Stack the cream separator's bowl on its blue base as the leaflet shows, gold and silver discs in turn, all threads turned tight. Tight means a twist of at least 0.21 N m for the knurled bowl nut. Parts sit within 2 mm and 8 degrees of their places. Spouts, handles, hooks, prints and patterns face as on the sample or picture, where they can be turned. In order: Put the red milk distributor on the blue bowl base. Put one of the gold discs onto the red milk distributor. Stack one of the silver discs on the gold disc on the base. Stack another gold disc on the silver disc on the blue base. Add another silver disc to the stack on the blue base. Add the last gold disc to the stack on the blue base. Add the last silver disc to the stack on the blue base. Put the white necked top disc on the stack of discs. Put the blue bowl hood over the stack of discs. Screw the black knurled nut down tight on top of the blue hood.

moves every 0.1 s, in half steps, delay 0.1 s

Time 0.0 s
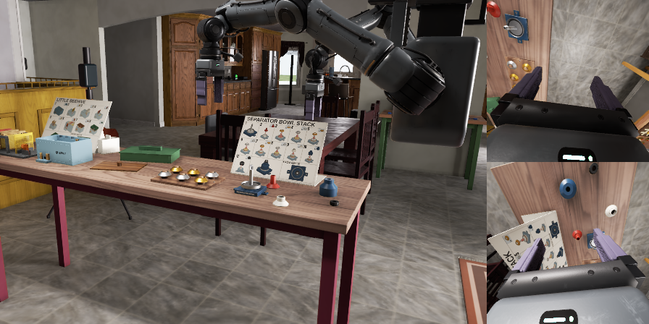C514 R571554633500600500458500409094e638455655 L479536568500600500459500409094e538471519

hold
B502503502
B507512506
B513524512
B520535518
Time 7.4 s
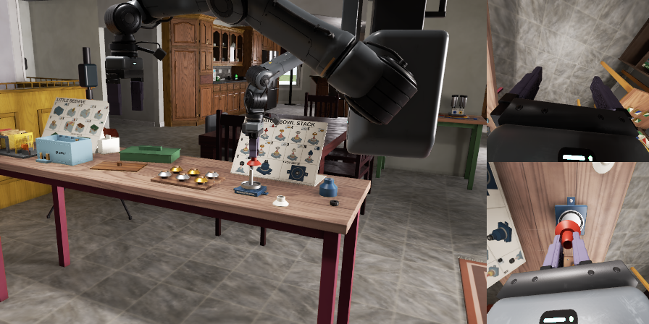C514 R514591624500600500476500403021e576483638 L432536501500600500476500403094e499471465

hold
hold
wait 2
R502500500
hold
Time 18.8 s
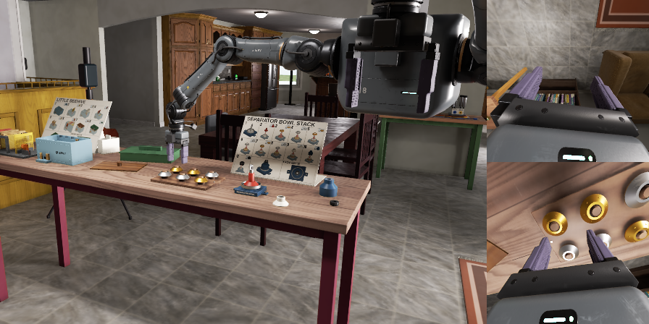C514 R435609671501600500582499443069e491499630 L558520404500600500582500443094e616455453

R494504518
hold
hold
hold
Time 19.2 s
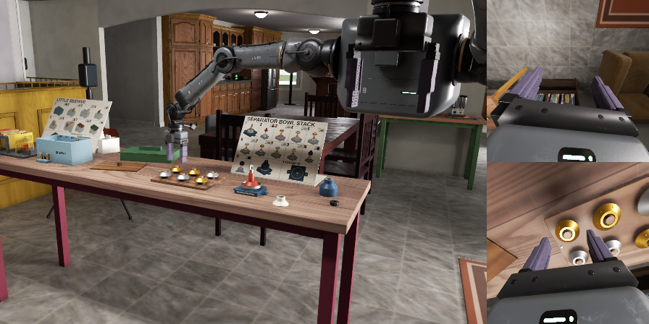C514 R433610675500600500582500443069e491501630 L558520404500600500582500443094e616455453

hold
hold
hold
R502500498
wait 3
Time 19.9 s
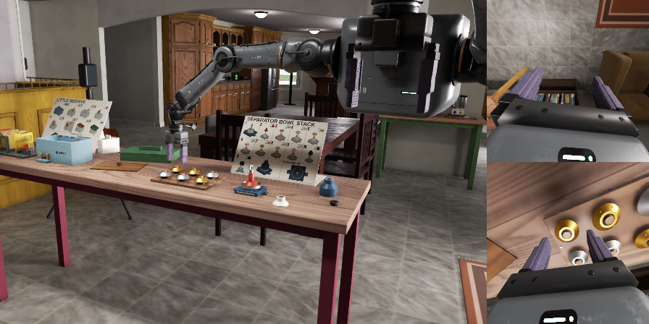C514 R434610674500600500582500443069e491501630 L558520404500600500582500443094e616455453

R498522504
R496544504
R498550496
R500538498500500500497
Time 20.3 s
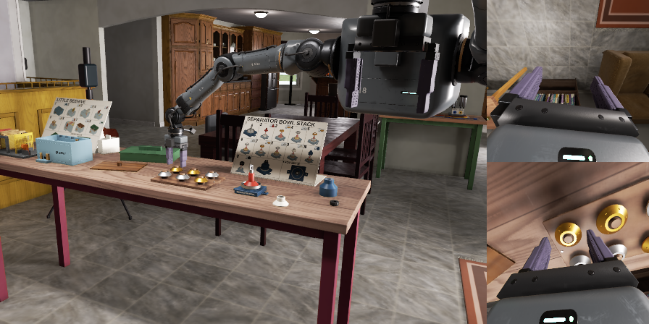C514 R433616675501600500582500443069e491508629 L558520404500600500582500443094e616455453

R502520502
R500508500
hold
R500500500500500500497
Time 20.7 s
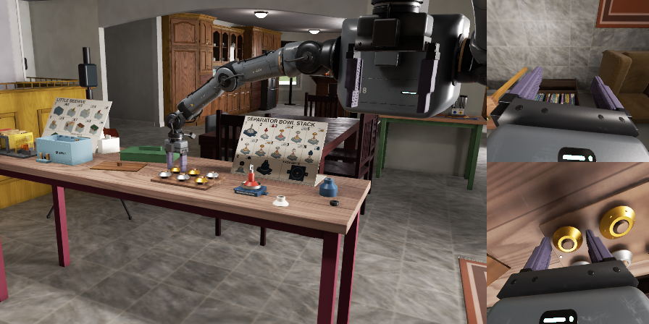C514 R433620674500600500582500443066e493517629 L558520404500600500582500443094e616455453

hold
R500500500500500500497
hold
R500500500500500500497
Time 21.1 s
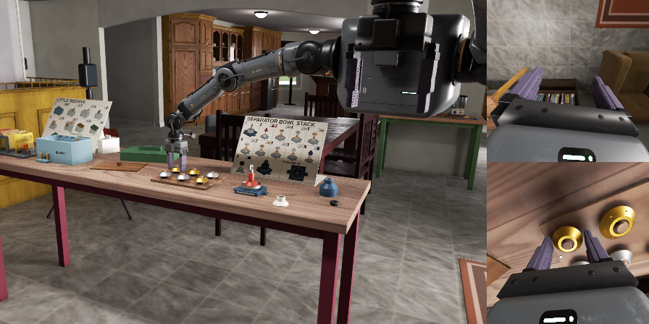C514 R433620675501600500582500443061e493517629 L558520404500600500582500443094e616455453

hold
R500500500500500500497
hold
R500500500500500500497
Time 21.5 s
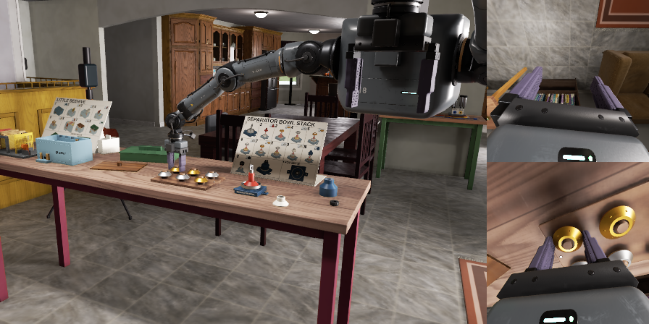C514 R433620675500600500582500443055e493517629 L558520404500600500582500443094e616455453

R500494500
R500486500e498492502
R498482500500500502497e496486500
R498484500e494480499
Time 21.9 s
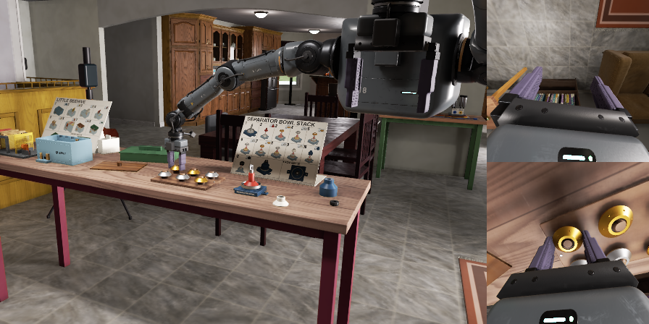C514 R433618675500600501582500443055e493516629 L558520404500600500582500443094e616455453

R498484500e494476497
R494482499e494468499
R498482500e495458506
R504478502e501456508
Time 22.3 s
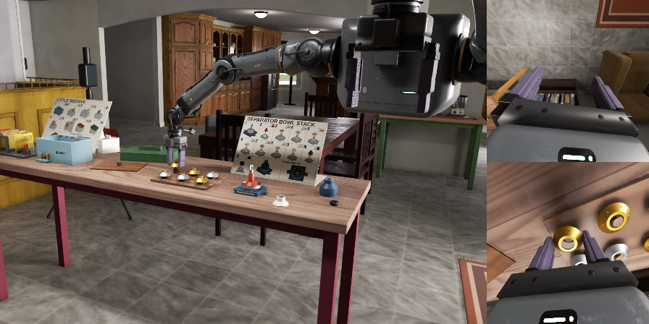C514 R432614674500600500582501443054e491507629 L558520404500600500582500443094e616455453

R506468503e507456515
R504458500
R502456498
R504456498500500498500
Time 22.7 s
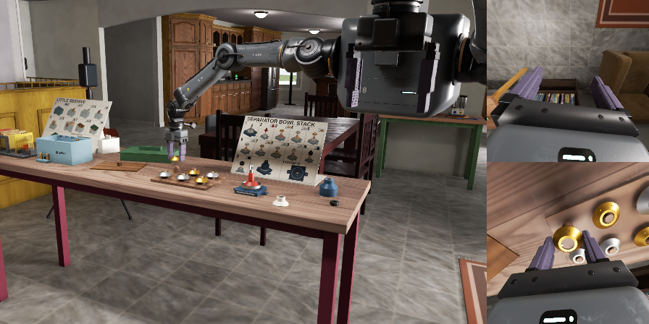C514 R433607675499600500582501443054e493499632 L558520404500600500582500443094e616455453

R521450486
R541444474
R562460460
R579484447
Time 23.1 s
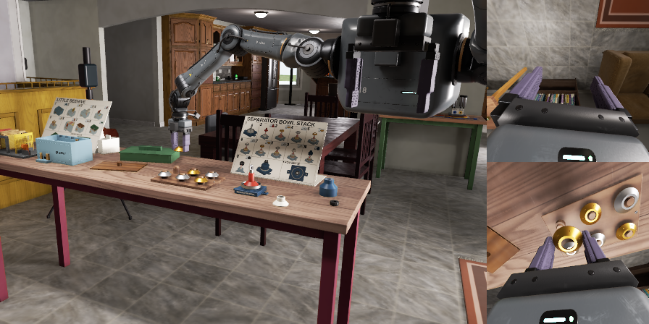C514 R442595669500600500582500443054e499480636 L558520404500600500582500443094e616455453

R590500440
R592502440
R594502438
R594502438
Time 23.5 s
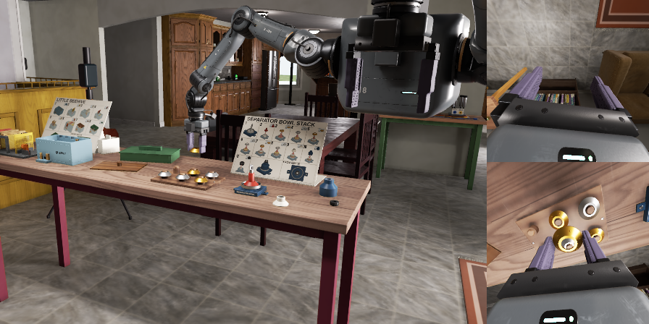C514 R459595658500600500582501443054e506468638 L558520404500600500582500443094e616455453

R594502438
R594502440
R594502440
R592500438
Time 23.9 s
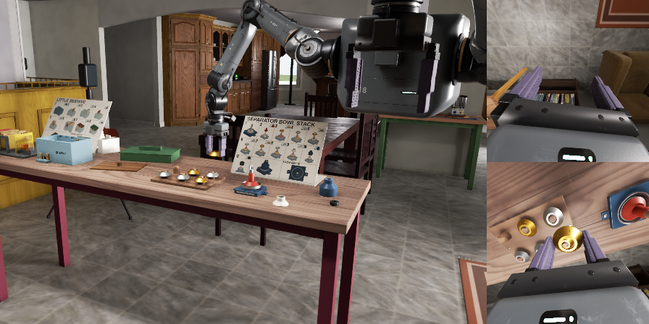C514 R483596643500600500582500443054e516457640 L558520404500600500582500443094e616455453

R592500438e530480505
R592502440e526484506
R590502442e520488504
R583502445
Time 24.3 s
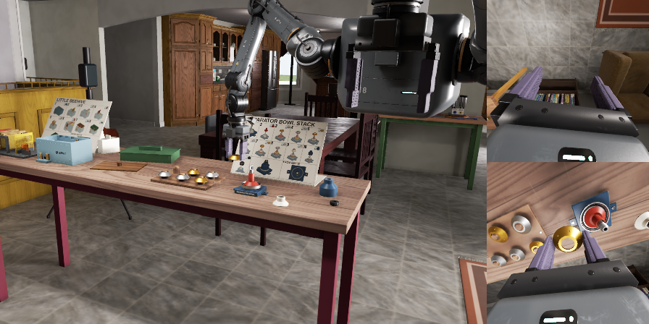C514 R503596630500600500582500443054e522453641 L558520404500600500582500443094e616455453

R566500458
R547500470
R524500484
hold
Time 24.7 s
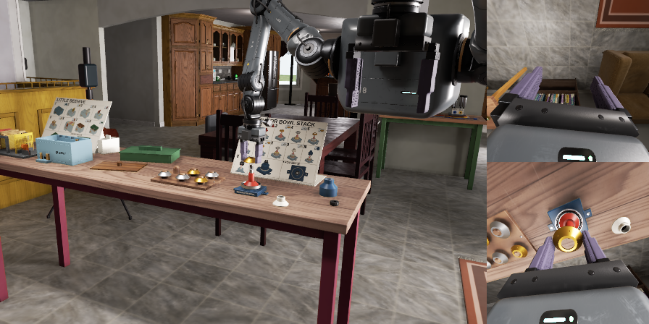C514 R513596623500600500582500443054e523453641 L558520404500600500582500443094e616455453

hold
hold
R500520502
R498540502
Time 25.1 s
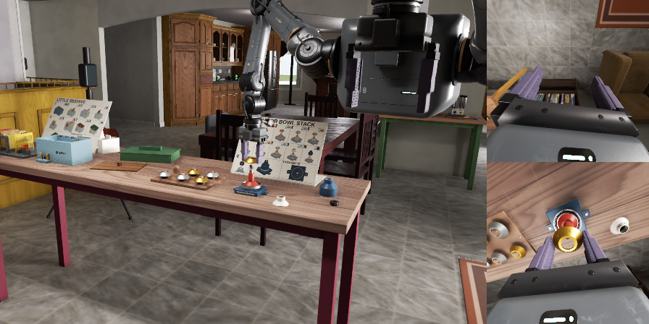C514 R514597623500600500582500443054e521455641 L558520404500600500582500443094e616455453

R498554500
R498558500
R500550500
R500536500
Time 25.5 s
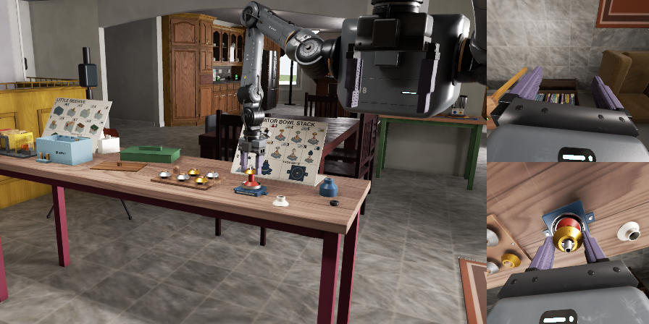C514 R513608623500600500582500443054e515463643 L558520404500600500582500443094e616455453

R500530500
R500528502
R500526500
R500522500500500500511
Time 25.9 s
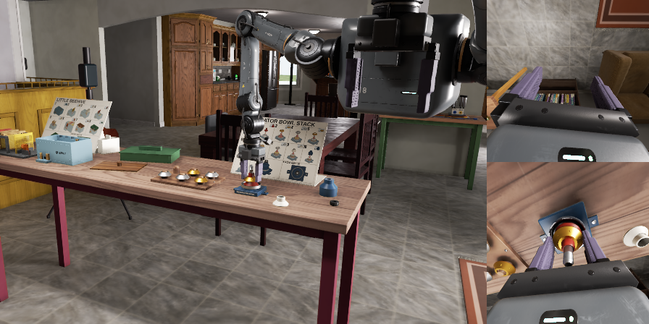C514 R513615624500600500582500443054e510471643 L558520404500600500582500443094e616455453

R500512500
R500504500
hold
hold
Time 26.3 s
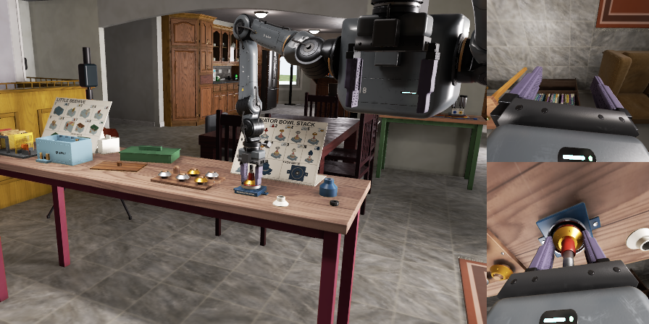C514 R513617623500600500582500443064e508474642 L558520404500600500582500443094e616455453

hold
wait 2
R500476500e521476508
R500448500500500500504
R500422502
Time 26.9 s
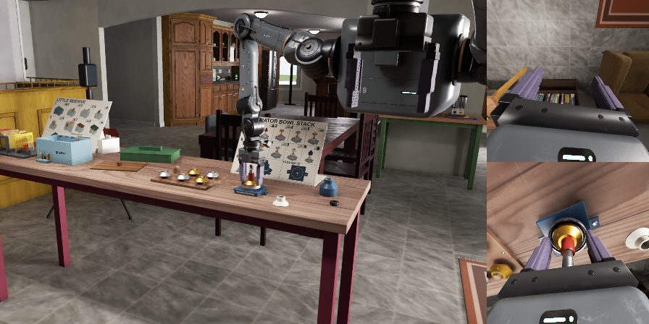C514 R513614623500600500582500443065e512469643 L558520404500600500582500443094e616455453

R500406500
R498408502
R490422503
R469450511
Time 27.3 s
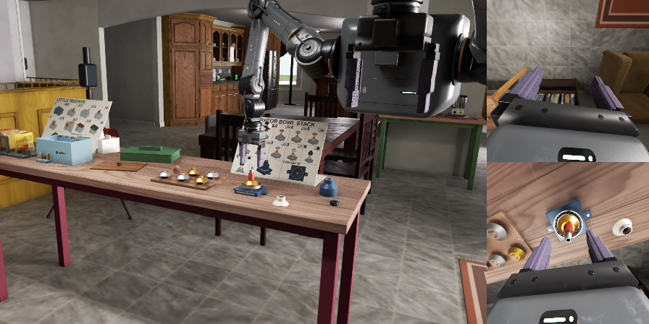C514 R513594624500600500582500443069e525450640 L558520404500600500582500443094e616455453

R446478519
R425502527
R411518532
R404524535
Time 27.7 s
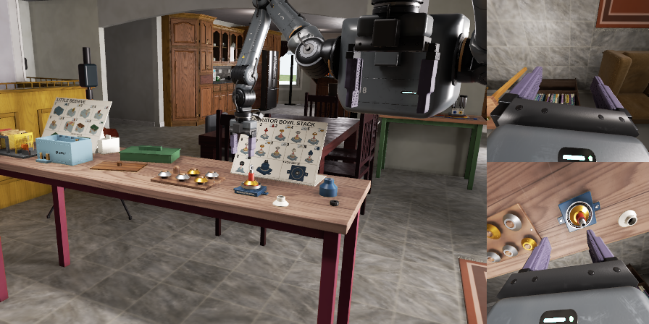C514 R500591628500600500582500443069e522451639 L558520404500600500582500443094e616455453

R400526535
R398526535
R398526537
R400524537
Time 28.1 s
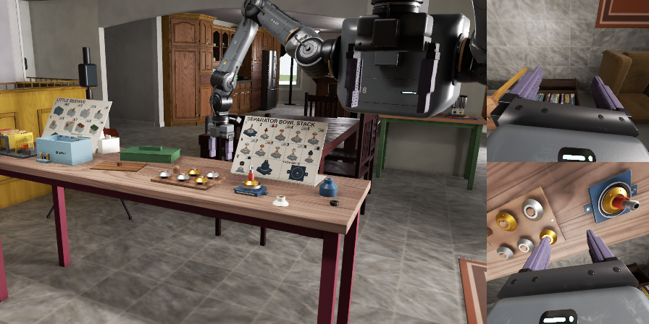C514 R478597636501600500582499443069e511461638 L558520404500600500582500443094e616455453

R400524535
R398526537
R398526537
R398526537
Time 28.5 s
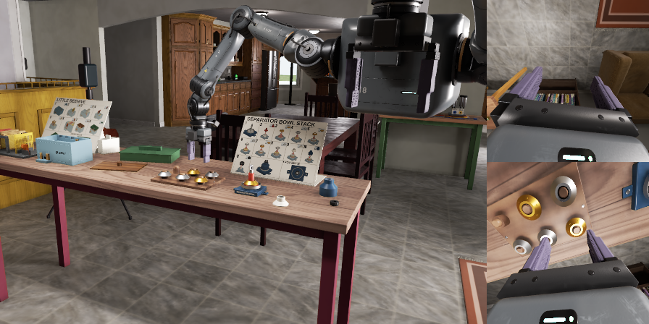C514 R458601643501600499582499443069e504470637 L558520404500600500582500443094e616455453

R400524537
R402524535
R406522536
R425518527
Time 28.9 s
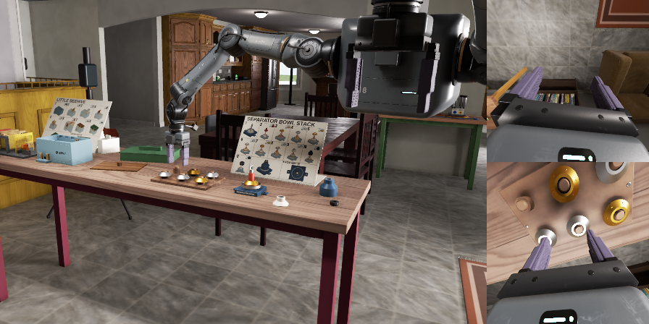C514 R434608651501600499582499443069e491493630 L558520404500600500582500443094e616455453

R450514519
R475508512
hold
hold
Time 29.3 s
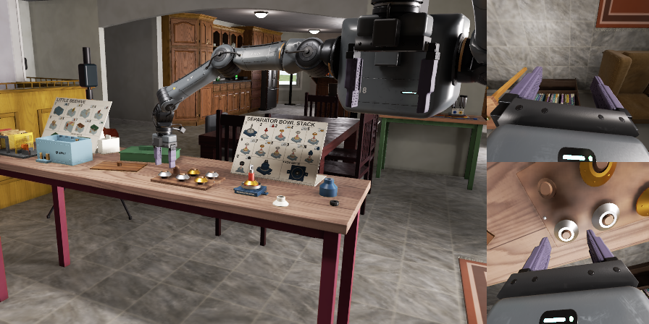C514 R424610655501600499582499443069e489504626 L558520404500600500582500443094e616455453

hold
R498522500
R498542502
R500548500
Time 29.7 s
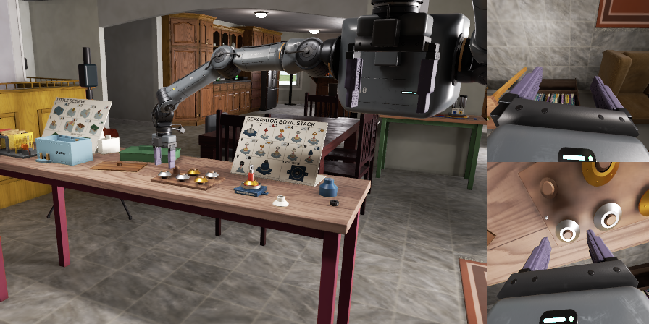C514 R424612655500600500582500443069e488505626 L558520404500600500582500443094e616455453

R498536502502500500497
R498520500
R498508500
hold
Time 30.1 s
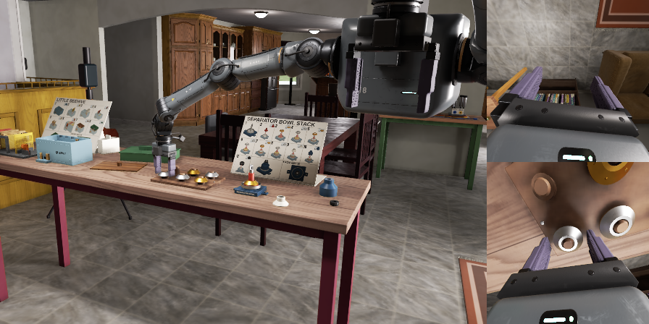C514 R424620655500600500582500443066e488515622 L558520404500600500582500443094e616455453

R500500500498500500497
hold
R500500500500500500497
hold
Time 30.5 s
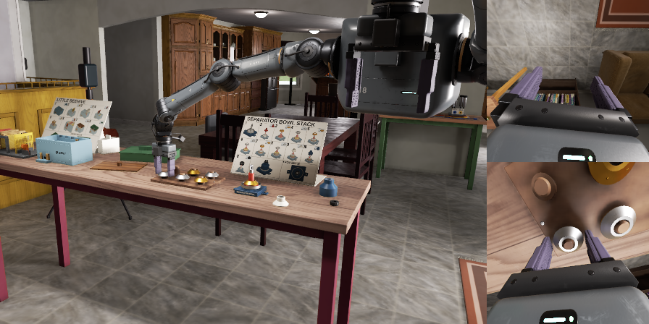C514 R424620655501600500582499443063e488516622 L558520404500600500582500443094e616455453

R500500500500500500497
R500500500
R500500500500500500497
hold
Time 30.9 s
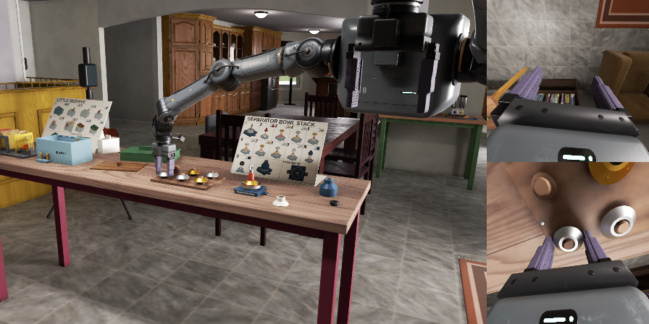C514 R424620655500600500582500443055e488516622 L558520404500600500582500443094e616455453

R500496500500500500497
R500476500
R500450500
R500424502500500500497
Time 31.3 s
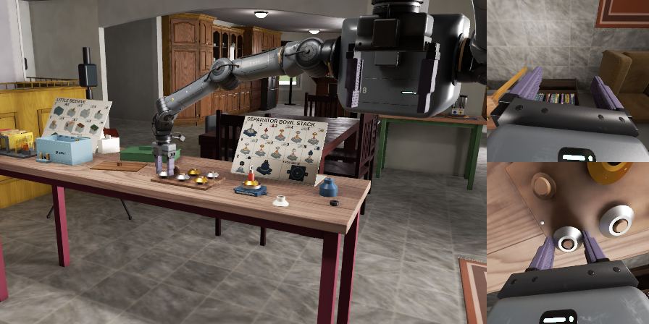C514 R424618655501600500582499443055e488513623 L558520404500600500582500443094e616455453

R504410498500500500500
R523414490
R546432482
R572462477e550410541
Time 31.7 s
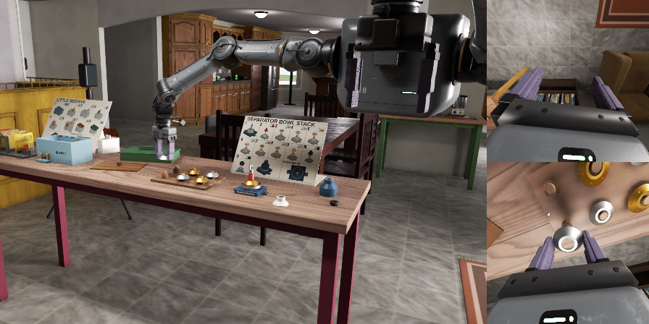C514 R426600654500600500582500443054e491492629 L558520404500600500582500443094e616455453

R591488468
R602500463
R604502461
R604502459
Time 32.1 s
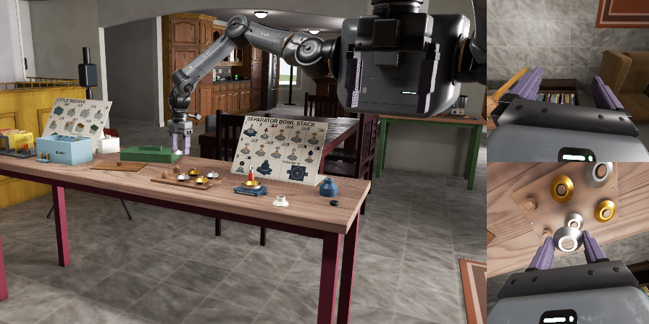C514 R444595648500600500582500443054e502475638 L558520404500600500582500443094e616455453

R606502460
R604502461
R604502463
R604502461
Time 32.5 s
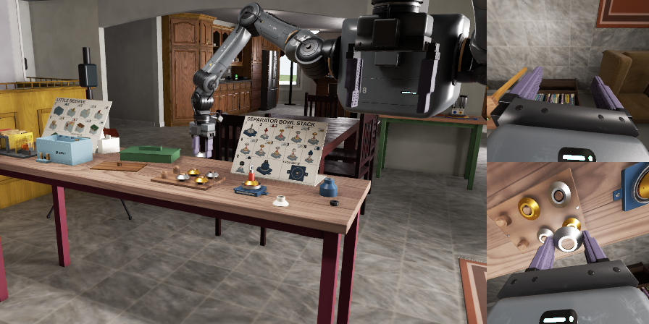C514 R467595640500600500582500443054e513465642 L558520404500600500582500443094e616455453

R604502461
R604500461
R604500463
R600502465
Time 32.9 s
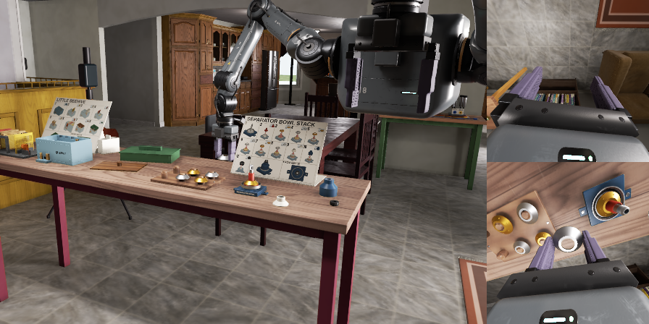C514 R493596631500600500582500443054e523457644 L558520404500600500582500443094e616455453

R593502466e527490509
R573500473
R550500481
R527500492
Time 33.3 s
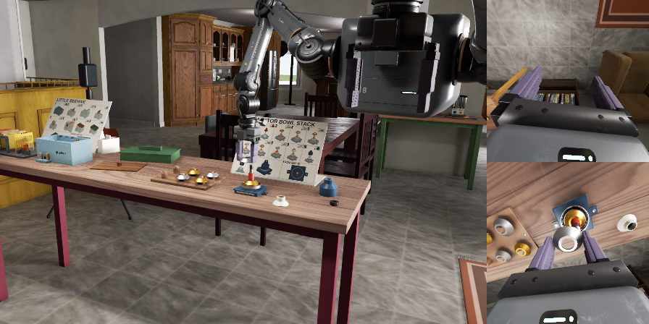C514 R510596624500600500582500443054e527455645 L558520404500600500582500443094e616455453

hold
hold
hold
R500520500
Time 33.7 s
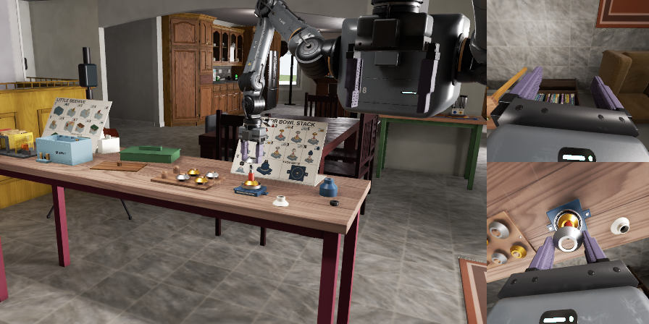C514 R513596624500600500582500443054e528455645 L558520404500600500582500443094e616455453

R502540500
R502552498
R500556498
R498548500
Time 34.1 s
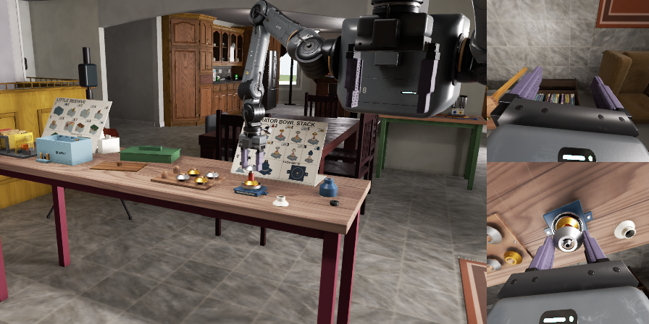C514 R514606623500600500582500443054e520465647 L558520404500600500582500443094e616455453

R500536500
R500530502
R500528502
R500524498e490524503
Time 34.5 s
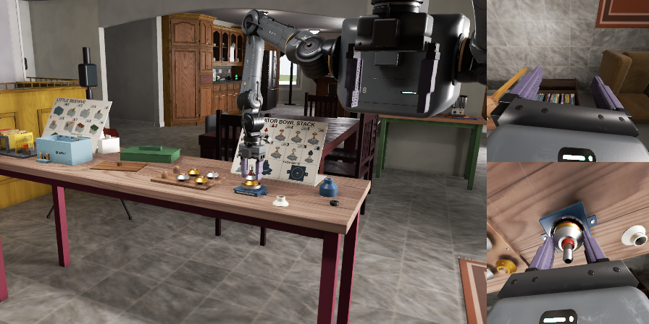C514 R514614623500600500582500443054e515472647 L558520404500600500582500443094e616455453

R500520500500500500511
hold
R500504500
hold
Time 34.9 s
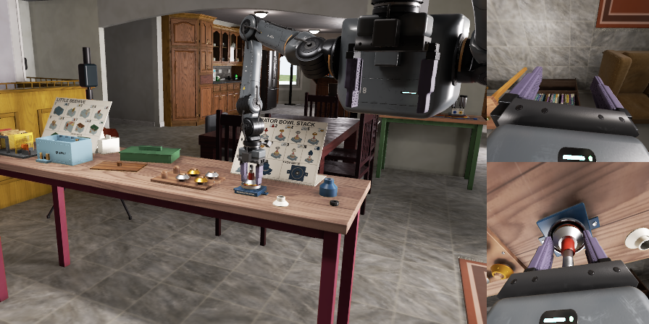C514 R514616624500600500582500443064e514474647 L558520404500600500582500443094e616455453

hold
hold
R500474500
R500448500500500500504
R500424502
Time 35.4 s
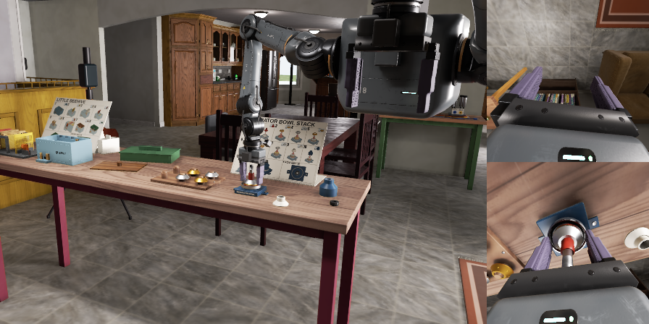C514 R514613623500600500582500443065e517469647 L558520404500600500582500443094e616455453

R498414502
R491422505
R483442512
R466472525e520478496
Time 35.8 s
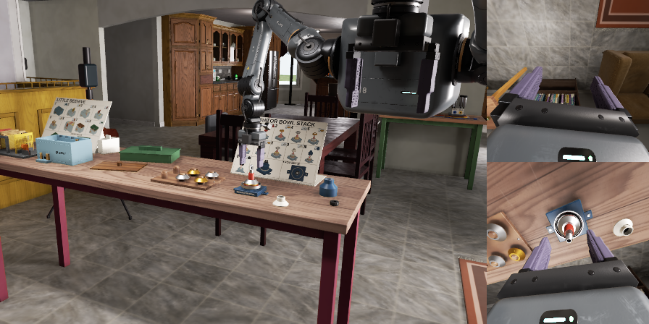C514 R512596624500600500582500443069e528454645 L558520404500600500582500443094e616455453

R446498539
R429512552
R416516561
R410518562
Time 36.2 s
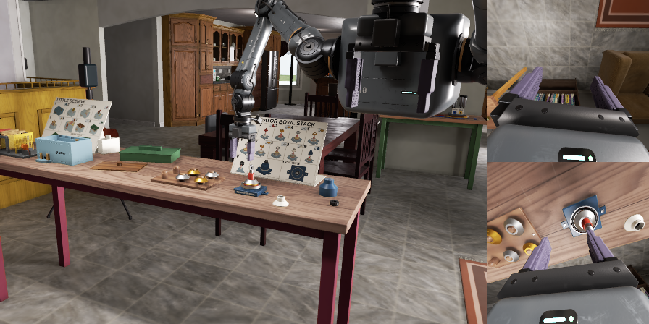C514 R502595632500600500582500443069e527455645 L558520404500600500582500443094e616455453

R408518562
R410518564
R410518564
R410518564
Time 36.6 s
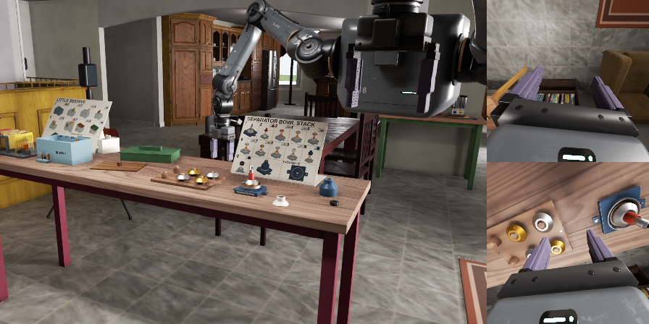C514 R482599646501600500582499443069e518463644 L558520404500600500582500443094e616455453

R412520564
R416526561
R425534555
R442534541
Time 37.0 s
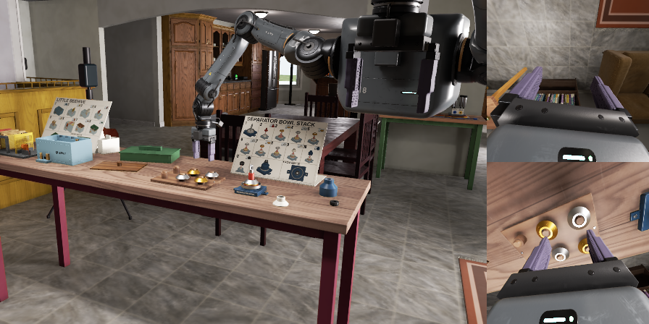C514 R460605661501600499582499443069e505478642 L558520404500600500582500443094e616455453

R461530527
R483518514
R496506504
hold
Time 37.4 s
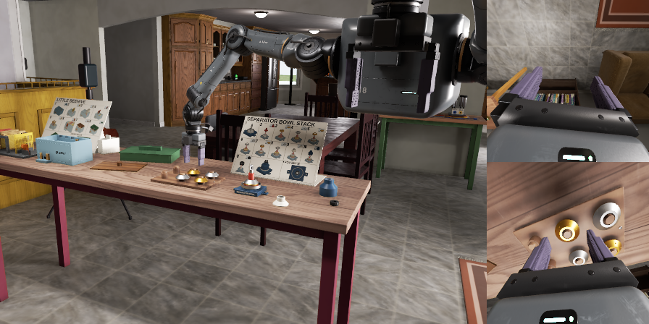C514 R453610666501600500582499443069e501484640 L558520404500600500582500443094e616455453

hold
R500522500
R500544500
R500548498
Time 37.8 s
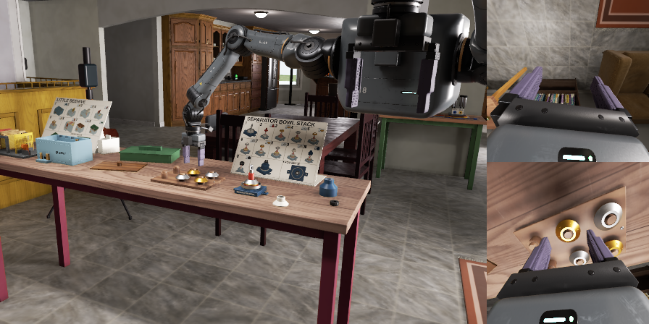C514 R453612666500600500582500443069e501486640 L558520404500600500582500443094e616455453

R500536500500500500497
R500520500
R502508500
hold
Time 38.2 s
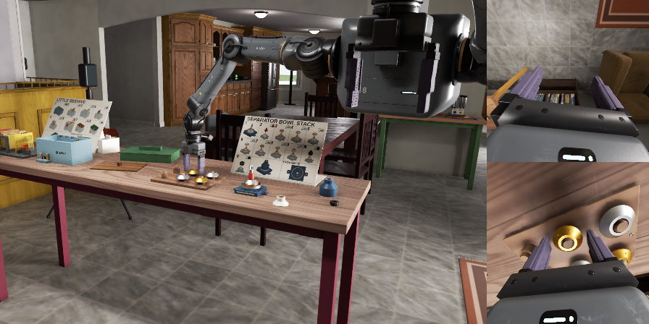C514 R453620665501600500582499443069e498492638 L558520404500600500582500443094e616455453

hold
R498500500500500502497
hold
R500500500502500500497
